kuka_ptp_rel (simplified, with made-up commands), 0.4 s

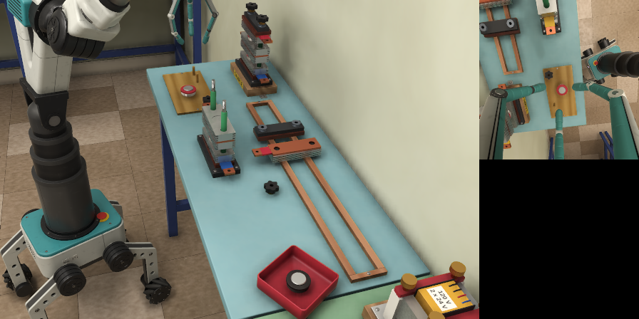R joints -15 139 36 119 -49 74 106, 404 -163 228, 0 -1 -100, -54 84 -1, 61, tips 0 -37 200, 32 18 199, -32 19 200. Torso joints 249. Camera -305 -1292 828, 49 62 -61, 80 -60 4

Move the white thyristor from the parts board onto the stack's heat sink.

PTP_REL {A1 -18.66, A2 0.49, A3 11.64, A4 0.44, A5 -12.72, A6 -2.35, A7 10.88}
GRIP(61.4)
